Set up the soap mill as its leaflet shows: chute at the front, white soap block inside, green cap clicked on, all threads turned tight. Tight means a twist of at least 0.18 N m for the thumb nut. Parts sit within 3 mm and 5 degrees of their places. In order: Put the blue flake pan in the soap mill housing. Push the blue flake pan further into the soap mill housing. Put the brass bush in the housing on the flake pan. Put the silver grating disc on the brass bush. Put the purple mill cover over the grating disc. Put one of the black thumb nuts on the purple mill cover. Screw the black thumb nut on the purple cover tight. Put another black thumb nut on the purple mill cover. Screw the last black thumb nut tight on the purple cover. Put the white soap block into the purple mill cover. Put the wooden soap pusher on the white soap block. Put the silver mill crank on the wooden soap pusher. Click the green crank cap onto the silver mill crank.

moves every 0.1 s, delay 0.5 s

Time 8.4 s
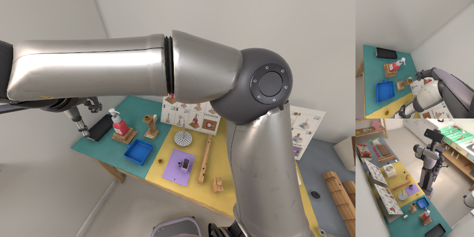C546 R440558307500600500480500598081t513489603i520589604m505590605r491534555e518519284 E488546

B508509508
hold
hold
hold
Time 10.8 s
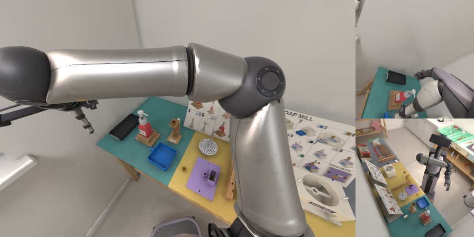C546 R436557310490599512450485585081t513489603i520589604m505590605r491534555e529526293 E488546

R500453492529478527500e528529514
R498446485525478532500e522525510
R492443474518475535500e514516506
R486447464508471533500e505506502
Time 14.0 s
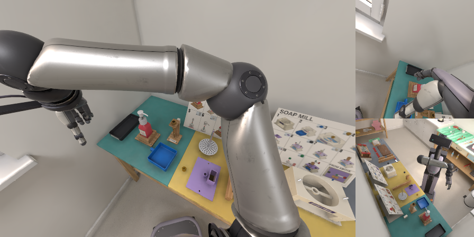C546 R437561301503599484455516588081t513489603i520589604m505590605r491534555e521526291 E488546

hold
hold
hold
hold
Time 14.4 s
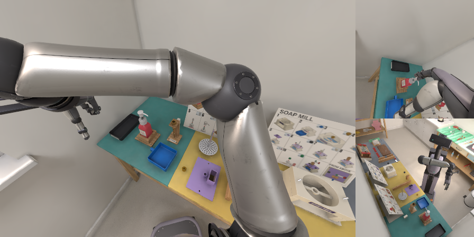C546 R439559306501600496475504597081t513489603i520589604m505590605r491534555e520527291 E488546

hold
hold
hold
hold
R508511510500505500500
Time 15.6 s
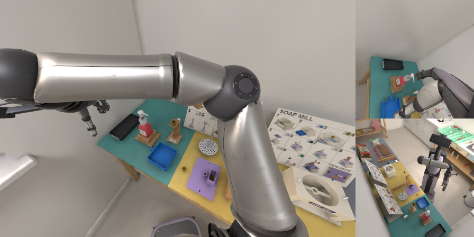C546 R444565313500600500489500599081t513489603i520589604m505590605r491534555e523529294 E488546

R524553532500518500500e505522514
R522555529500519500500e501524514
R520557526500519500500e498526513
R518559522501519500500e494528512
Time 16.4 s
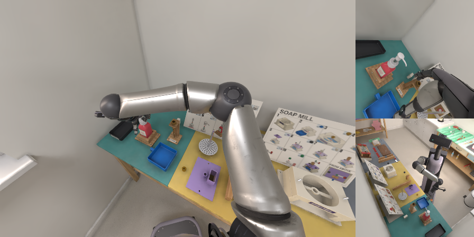C546 R462601338500600499535501594081t513489603i520589604m505590605r491534555e528543305 E488546

R504564506500518500500
R502562503501517500500
R501552501501511500500
R500540499
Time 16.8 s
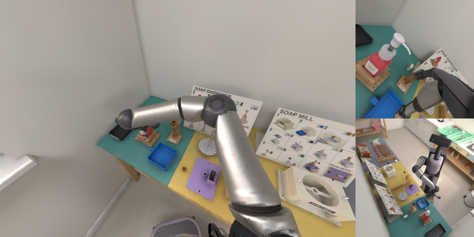C546 R467623345500600500555500584081t513489603i520589604m505590605r491534555e524555308 E488546

R500524499
hold
R500502499500500500500
hold
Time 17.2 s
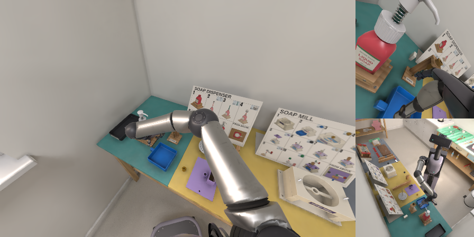C546 R468645346500600500570500571081t513489603i520589604m505590605r491534555e517569309 E488546

hold
hold
hold
hold
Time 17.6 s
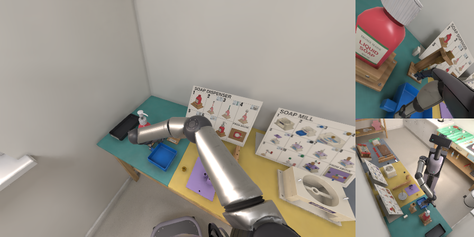C546 R468651346500600500571500570081t513489603i520589604m505590605r491534555e515572309 E488546

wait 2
R498509499500501500500e498510500
R497520498e494518498
R497526498500501500500
R499524498501501500500
R500516499
R500508499
hold
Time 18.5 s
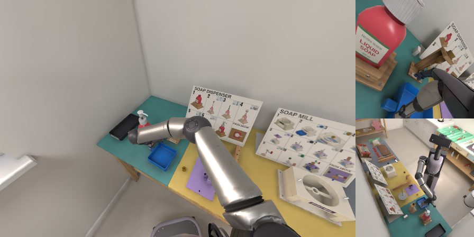C546 R468654346500600500572500570081t513489603i520589604m505590605r491534555e514574309 E488546

Rt500504501i500494501m500496500
Ri500492501m500495500
Rt500504501m500495500
Rt500507500i500495500m500495500
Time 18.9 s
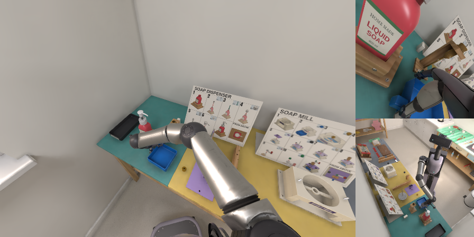C546 R468660346500600500572500569081t513489603i520589604m505590605r491534555e512579308 E488546

Rt500506500i500495500m500495500
Rt500502500i500495500m500495500
Rt500507501i500497500m500497500
Rt501522502i500492501m500491500r500500498
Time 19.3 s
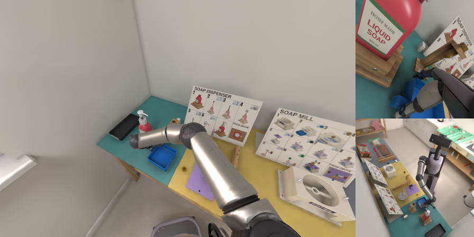C546 R468661346500600500572500569078t513493604i520581605m505585605r491534555e512579308 E488546

Rt501536500i499486501m500485500
Rt502538497i499482500m500482499r500500497
Ri499480500m499480499
Rm499480498r500500498
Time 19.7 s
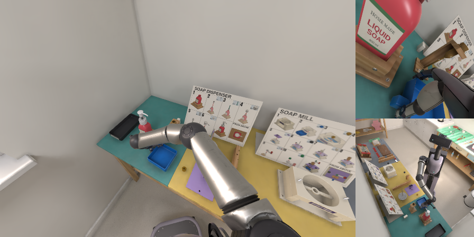C546 R468661346500600500572500569073t513495604i520578605m505582605r491534555e512579308 E488546

Rr500500498
Rr500500498
hold
Rr500501498
R500497499
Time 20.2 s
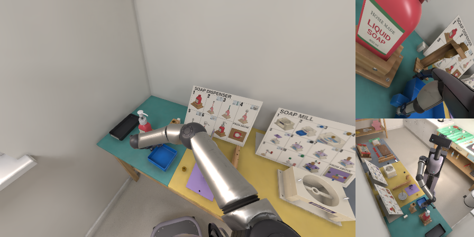C546 R468661346500600500572500569069t513500605i520579605m505583605r491534552e512579308 E488546

R500486499
R500472499500499500500r500501498
R500455499500494500500e515469505
R500443499499488500500e521461505
R502435499499483499500e526458504
R504433498499480499500
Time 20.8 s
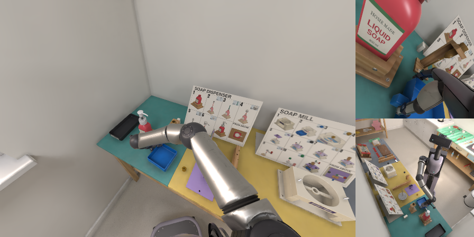C546 R468660346500600500572500569069t513500605i520579605m505582605r491535549e513578308 E488546

R506433498500479499500t500535497
R509434498500479499500e534458495
R512435498500479499500e537462493
R516436497500479499500e541466490
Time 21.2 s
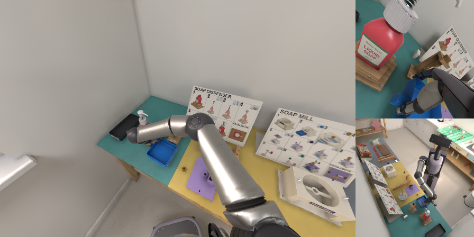C546 R468642346500600500563500577069t514500605i520579605m505582605r491536547e519566310 E488546

R522437497500478499500e545469487
R528440496499478498500e550474485
R536445495499479498500e557480482
R544453494500479499500e562488479
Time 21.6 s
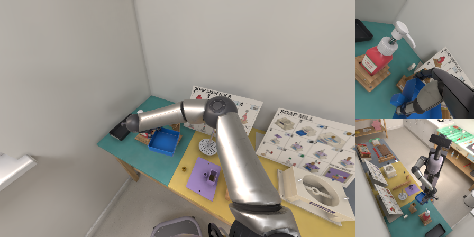C546 R471619346501600500541499591069t514500605i520579605m505582605r491536547e531551308 E488546

R552463494500479499500e567498476
R557472493500478499500t499535497m500480499e570508472
R561482493500478499500e570518468
R562491492500479498500e566526465
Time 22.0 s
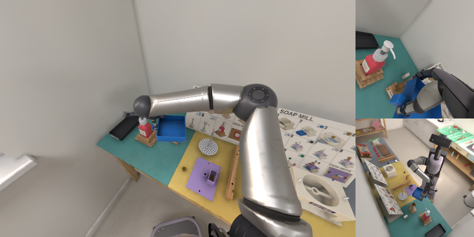C546 R480598345502600500516499599069t514500605i520579605m505582605r491536547e549541303 E488546

R558497493500481498500
R550499494500483499500
R532500496500489499500
hold
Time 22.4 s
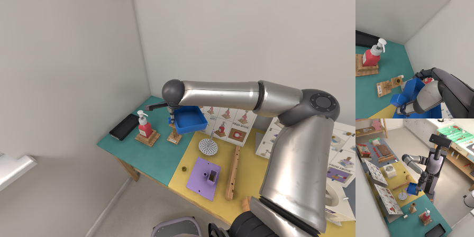C546 R500587343502600501489499599069t513500605i520579605m505582606r491536547e573543294 E488546

hold
hold
R499499499
R500499499 B500500499
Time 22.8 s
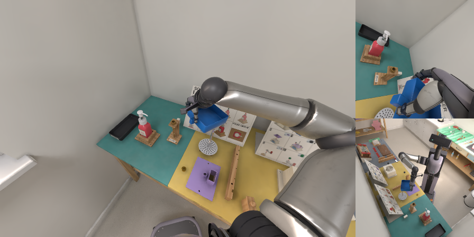C546 R518586341503600502469498595069t512500605i520579605m506583606r491536547e590552283 E488546

B496498492
B490496477
B483493462
Rt502535497i498480500m500480498 B476491449
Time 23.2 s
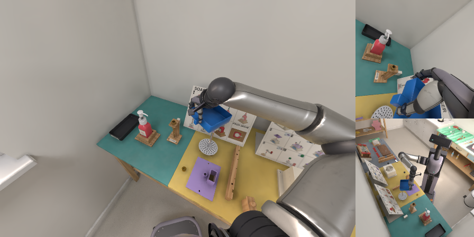C546 R519586341503600502468499595069t512500605i520579605m506583606r491536547e591553282 E488546

B472489439
B470489433
B469488432
B470489434
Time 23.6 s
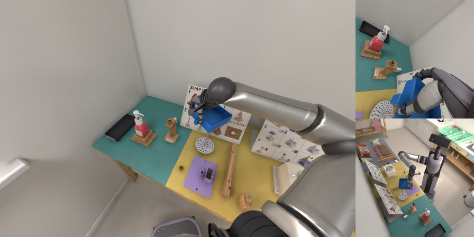C546 R519587341504600502468499595069t512500605i520579605m506583606r491536547e592553281 E488546

B473490441
B478492452
B485494466
B492497481
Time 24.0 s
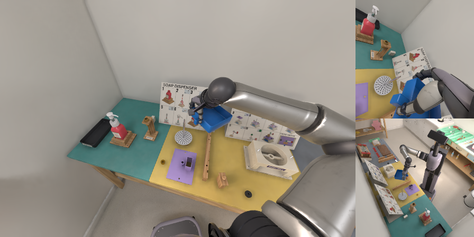C546 R519586341503600502468499595069t513499605i520579605m506582606r491536547e590553282 E488546

hold
hold
hold
hold
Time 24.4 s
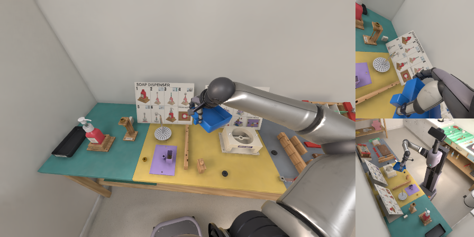C545 R519586341503600503468499595069t513499605i520579605m506582606r491536547e590553283 E488546

hold
hold
hold
hold
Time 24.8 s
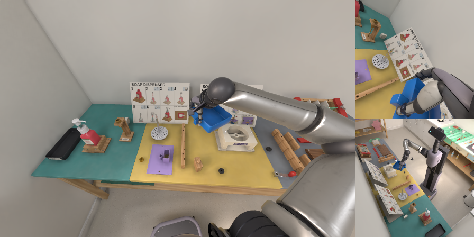C546 R519586341504600502468499595069t513499605i520579605m506582606r491536547e591553282 E488546

R515501491500495500500
R531502482500490499500
R547504474501486499500
R554505470501483499500
R556508469501482499500
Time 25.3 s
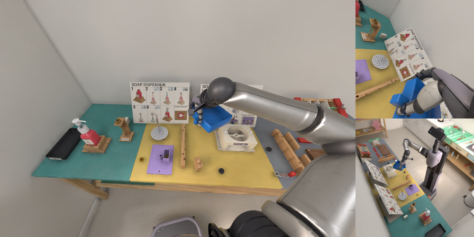C546 R519586341503600502468499595069t513499605i520579605m506582606r491536547e591553282 E488546

R556510469500481499500
R556513470500481499500
R556516470500482499500
R554521471500482499500
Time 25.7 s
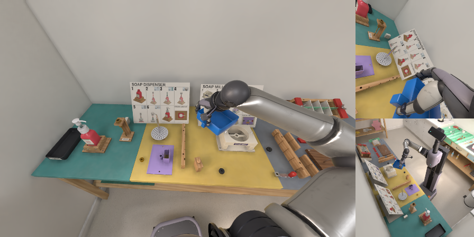C546 R531588335503600503457498590069t513499605i520579605m506582606r491536547e601564269 E488546

R552526471500482499500
R549532473501481499500
R546538475501481499500
R541545478500481499500
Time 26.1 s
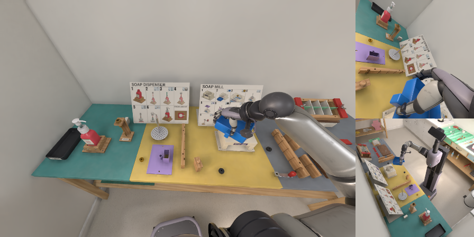C546 R551592325503600505438498578069t513499605i520579605m506582606r491536547e606584251 E488546

R535551481500482499500
R528556485500482499500
R522559488501482499500
R516562491501482499500e493510491
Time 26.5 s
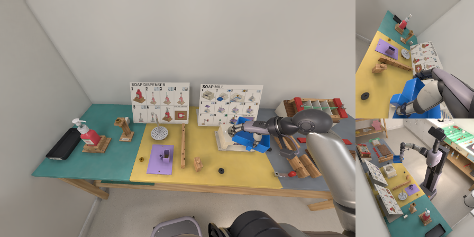C546 R569601315502600507422497562069t513499605i520579605m506582606r491536547e603597237 E488546

R512563493501482499500e495509497
R507563496501483499500e497508502
R503560498501486499500e498507505
R501551499501491499500e498506505
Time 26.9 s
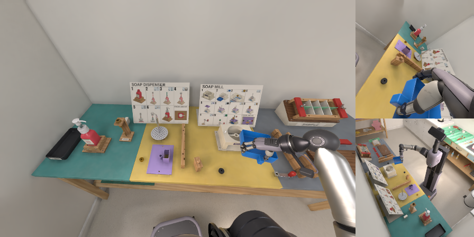C546 R581620309500600507410497543069t513499605i520579605m506582606r491536547e599603229 E488546

R500539500e497506504
R499523500
hold
hold
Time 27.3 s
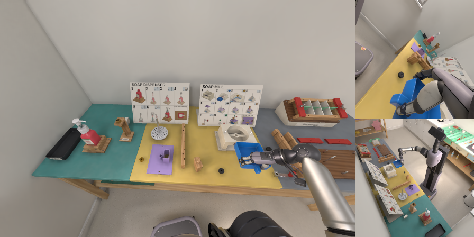C546 R586643307499600508403497523069t513499605i520579605m506582606r491536547e598606228 E488546

hold
hold
hold
R499499500
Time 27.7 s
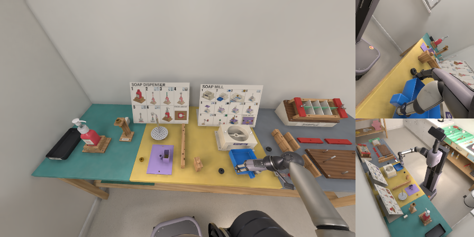C546 R586656306499600509402497518069t513499605i520579605m506582606r491536547e597607229 E488546

R499499501
hold
R498499501
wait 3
R499500508500498498500
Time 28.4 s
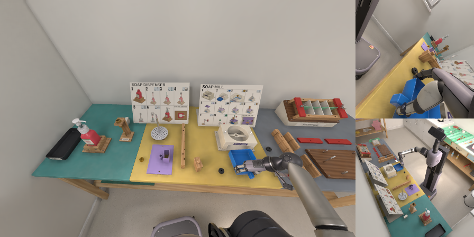C546 R586656307499600509402497518069t513499605i520579605m506582606r491536547e597607229 E488546

R499501516501496497500
R500500520
R501500518
R504499512
R507499506
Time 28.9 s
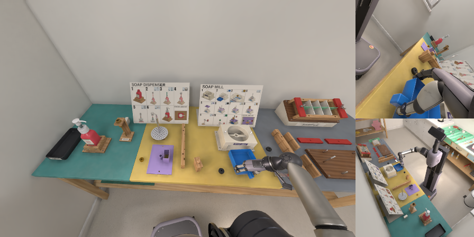C546 R586656307499600509402497518069t513499605i520579605m506582606r491536547e597607230 E488546

R506499503500501500500e500502504
R501499503500502500500
R496499506500505499500
R493499510500507499500
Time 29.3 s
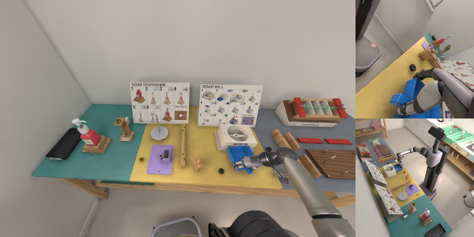C546 R586657313501600509401500514069t513499605i520579605m506582606r491536547e599605236 E488546

R491499513500508500500
R490499515501508500500
R492499511501506500500t504535497i498479500m498480498
hold
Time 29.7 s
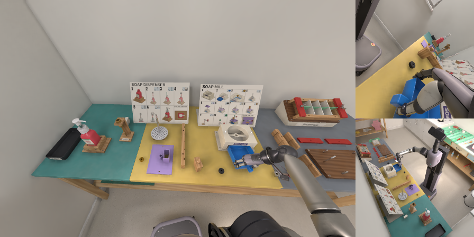C546 R588656314501600509401499515069t512500605i520579605m506583606r491536547e599605238 E488546

hold
hold
hold
hold
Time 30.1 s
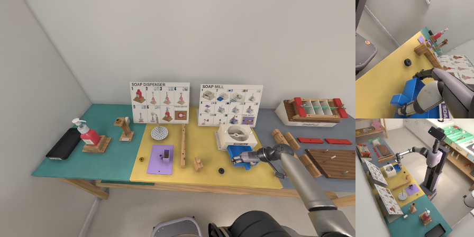C546 R585656319502600509403499524069t512500605i520579605m506582606r491536547e600605240 E488546

R500499507500501499500
R500500515e500499515
R499500522500502500500
R499501525e503491524
R499501524e506484525
R500500522t500526499i499484500m500485499e506481523
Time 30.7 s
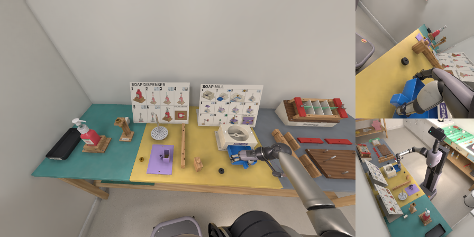C546 R584656320502600509403499525069t513499605i520579605m505582606r491536547e600605240 E488546

R500499514t500509501i500495501m500495500e504486515
R500499507t500499500i500501500m500501500
Rt500498500i500502500m500502500
Rt500498500i500503500m500503500
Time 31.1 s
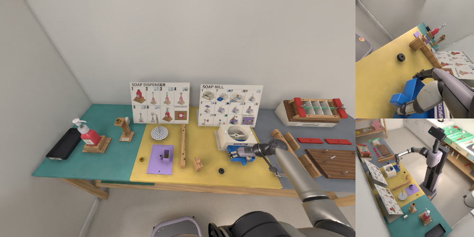C546 R584657327502600509404499527069t514499605i519579605m505582606r491536547e601603248 E488546

Rt500497500i500503500m500504500
Rt500494499i500505500m500505500r500499504
Ri500505499
Rt499496499i500505499r500499505
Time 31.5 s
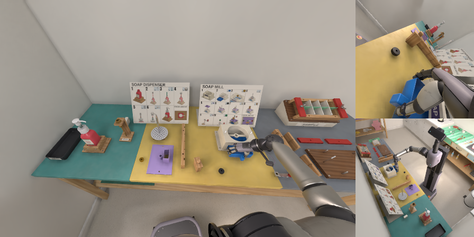C546 R584657332502600509404499527072t514497605i520580605m505584606r491536547e602599252 E488546

Rr500499504
Rr500499504
hold
hold
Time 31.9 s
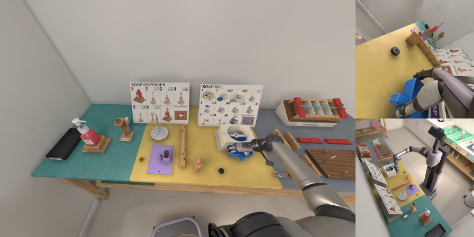C546 R584657332502600509404499527081t514492604i520586605m505589606r491535549e602599252 E488546

R499492500499507500500
R499485500499514501500t500504501i500496501m500496499
R499479498499520501500t500511501i500488501m500488499
R500478495499522501500t500511501i500487501m500489500e501503478
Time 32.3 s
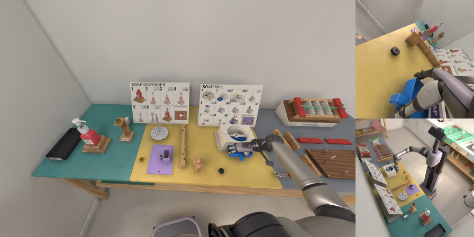C546 R584657332502600509404499527081t513490603i520589604m505590606r491534554e602599252 E488546

R502483490498523501500t500513500i500488500m500488500e498508473
R506489485498523501500t500511500i500489500m500488500
R508495481498523502500t500512500i500489500m500488500
R509499479499523502500t500505500i500498500m500498500
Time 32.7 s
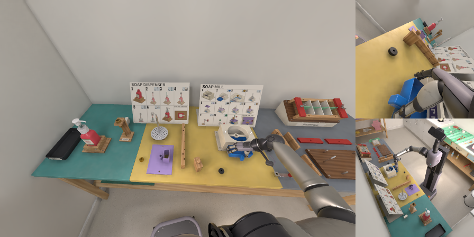C546 R584654332502600508407499537081t513492604i520587605m505587605r491534555e602598249 E488546

R509500478499523501500t501516498i500494499m500494499r500500499
R509501478498523501500t499500500i500499500m500499500r500500501e490509467
R508500479498523501500t500512498i500492499m500492499r500500499e489509469
R508501479498523501500t499497500i500499500m500498500r500500501
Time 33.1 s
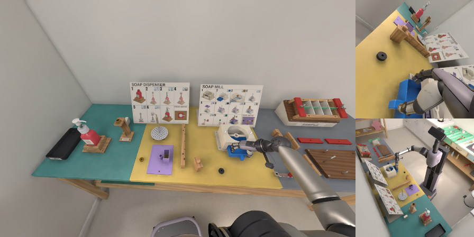C546 R586649328503600505421499561052t513507605i520571606m505572605r491534555e601601239 E488546

R508503480498523501500t500498500
R508507481499522501500t500495501m500501501e495491474
R505514487499519501500e500486482
R503521494499516501500e504485492
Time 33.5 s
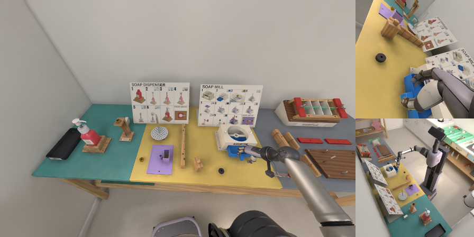C546 R589649320502600503441499581037t513516604i520565605m505566605r491534555e598604227 E488546

R501521508499510501500
R501518521
R500511531
R500505536
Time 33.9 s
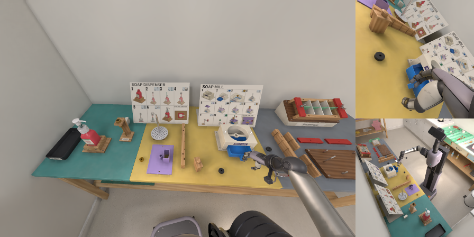C546 R592651313501600501466500594037t513515604i520564605m505565605r491534556e596602218 E488546

R500501534
R500499529e506498529
R499499518
hold
